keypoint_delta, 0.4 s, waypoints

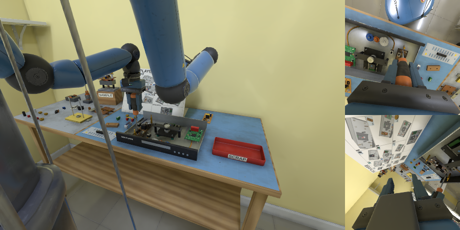R 7 194 816, -68 60 43, 11 66 -74, 50. L -164 271 656, 0 100 0, -97 0 24, 30. Base. Camera 436, 0 43 90, 100 -1 0

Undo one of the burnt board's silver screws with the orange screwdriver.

R500500500 L500500499540499506460499494 B500500500
